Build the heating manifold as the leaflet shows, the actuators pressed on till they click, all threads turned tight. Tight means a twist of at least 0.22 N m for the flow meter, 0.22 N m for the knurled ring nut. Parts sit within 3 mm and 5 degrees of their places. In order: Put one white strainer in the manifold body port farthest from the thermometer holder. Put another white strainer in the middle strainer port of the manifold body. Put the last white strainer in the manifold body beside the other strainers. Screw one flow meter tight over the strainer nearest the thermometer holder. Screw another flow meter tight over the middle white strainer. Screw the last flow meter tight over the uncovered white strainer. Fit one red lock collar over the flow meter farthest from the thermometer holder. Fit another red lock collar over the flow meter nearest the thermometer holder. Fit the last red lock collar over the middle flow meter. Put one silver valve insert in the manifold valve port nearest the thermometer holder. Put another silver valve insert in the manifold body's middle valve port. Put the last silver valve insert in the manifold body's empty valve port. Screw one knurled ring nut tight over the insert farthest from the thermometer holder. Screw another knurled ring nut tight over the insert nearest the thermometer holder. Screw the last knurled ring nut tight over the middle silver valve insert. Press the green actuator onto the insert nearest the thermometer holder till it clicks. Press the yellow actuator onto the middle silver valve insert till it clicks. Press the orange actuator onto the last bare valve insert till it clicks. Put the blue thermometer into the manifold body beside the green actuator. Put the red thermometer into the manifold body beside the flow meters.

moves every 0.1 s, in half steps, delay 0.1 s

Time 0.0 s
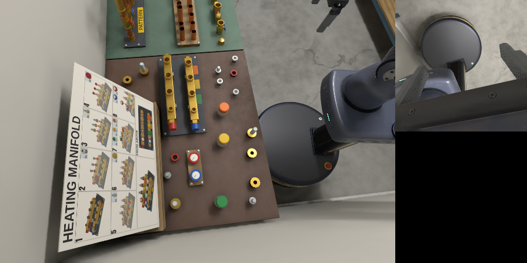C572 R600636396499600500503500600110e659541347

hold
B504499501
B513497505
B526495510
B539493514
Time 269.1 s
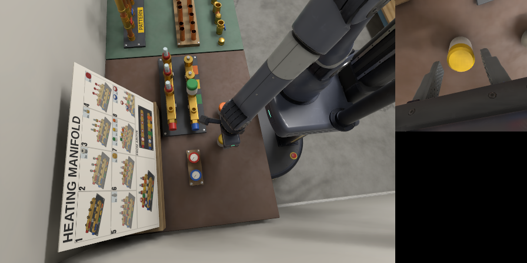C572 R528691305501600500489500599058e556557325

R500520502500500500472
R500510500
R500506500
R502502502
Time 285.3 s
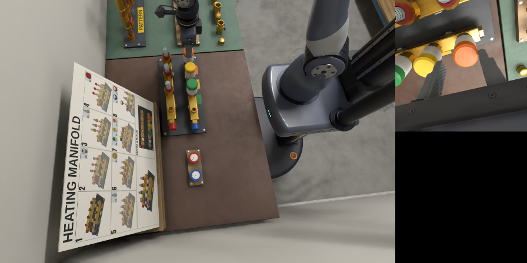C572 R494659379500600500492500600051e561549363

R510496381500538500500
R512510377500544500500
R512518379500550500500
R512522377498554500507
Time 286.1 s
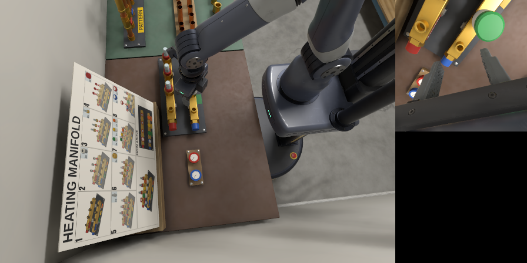C572 R498663327500600501560499580058e560550343

R510526379498560502500
R510528377498560500500
R510530381498554500500
R510534381498550500500
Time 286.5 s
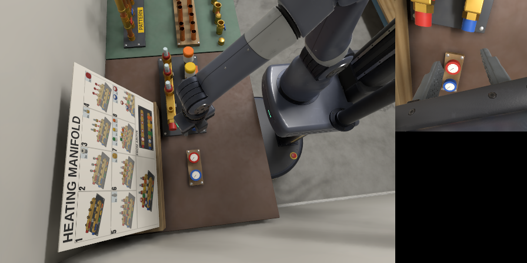C572 R501669300500600500589500547058e555556330

R508540385498546500500
R509550393498540500500
R508560419500528502500
R505566446500518502500
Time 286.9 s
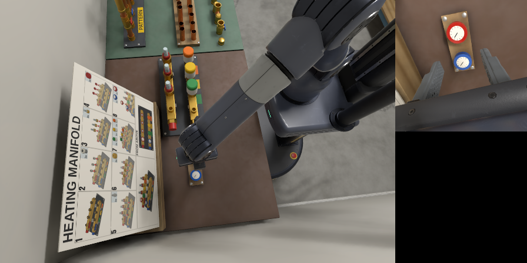C572 R503679276500600500599500517058e550565315

R501554474498508500500
R500534494
R500516500
hold
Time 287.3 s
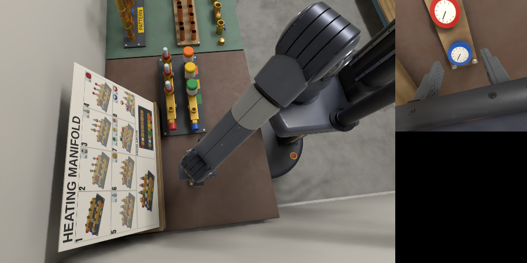C572 R503689271500600500599500511058e547571311

hold
hold
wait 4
R500512504
R500524504
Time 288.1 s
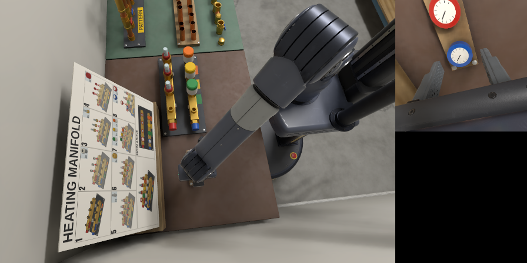C572 R503690271500600500599500511058e547571310

R500524502
R500518502500500500476
R500510502
R502506502
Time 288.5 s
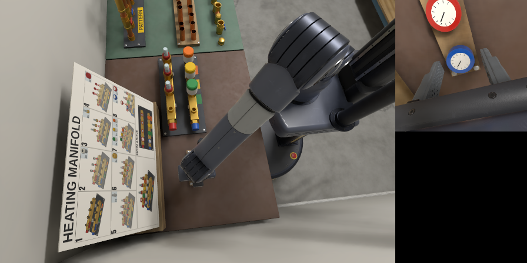C572 R503695271500600500599500511052e545574309

R502502502
hold
hold
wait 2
R502486502
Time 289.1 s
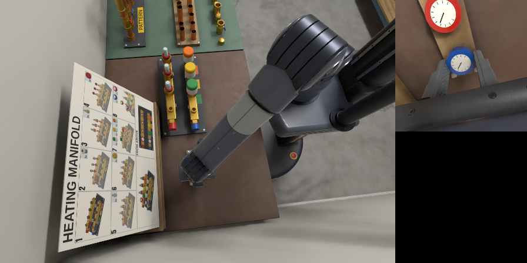C572 R503695271500600500599500511039e545574309

R500468504
R501440510
R499422524
R499424556
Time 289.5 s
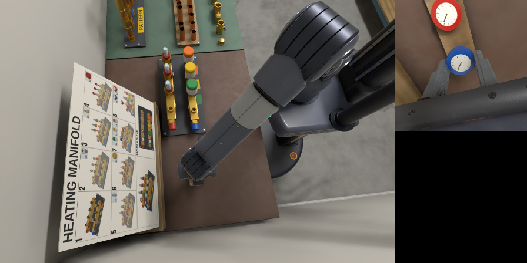C572 R503684273500600500599500512039e549567314

R496442588
R497460608
R498474610
R496480612
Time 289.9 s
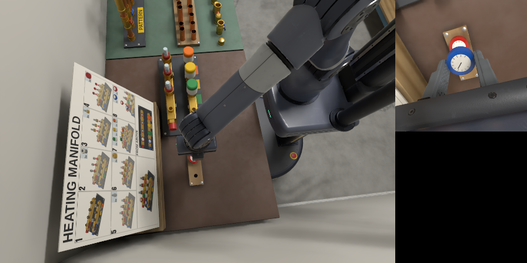C572 R502675294500600499599500511039e553558327

R496484616
R496488614
R496490610
R497496598
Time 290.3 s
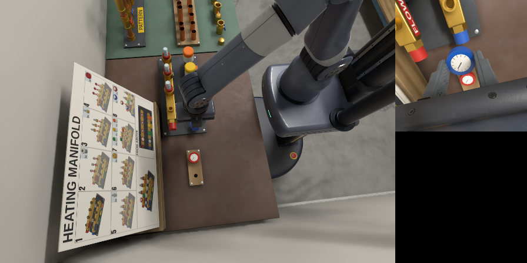C572 R500672319500600500599500511039e556553340

R498502578
R499508550
R499512528
hold
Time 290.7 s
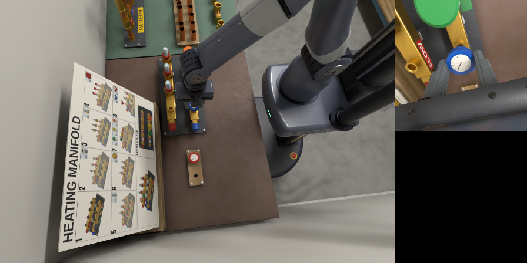C572 R500674331500600500599500511039e555553345

R500502504
hold
hold
R502510500
R502520500
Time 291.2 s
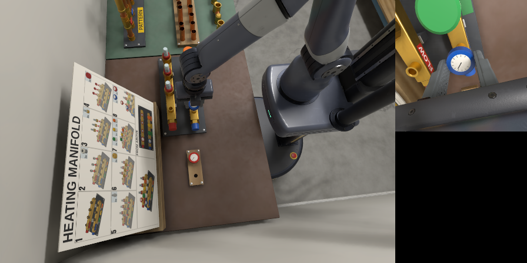C572 R500675331500600500599500511039e554553344

R502524500
R500522500
R500522502
R502522502
